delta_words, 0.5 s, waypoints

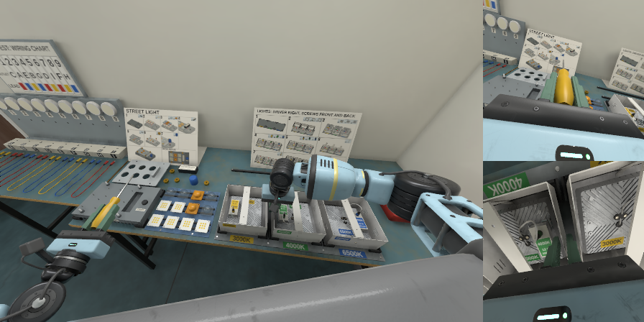R 129 573 351, 0 100 0, -99 0 13, 13. L -387 417 254, 4 0 100, 100 0 -4, 26. Base. Head -8 42. Camera 638, 0 67 74, 100 0 0

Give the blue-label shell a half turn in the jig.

R right 56 up 50 near 6 cw 27 L up 1 tipaway 0 close 25 E499499
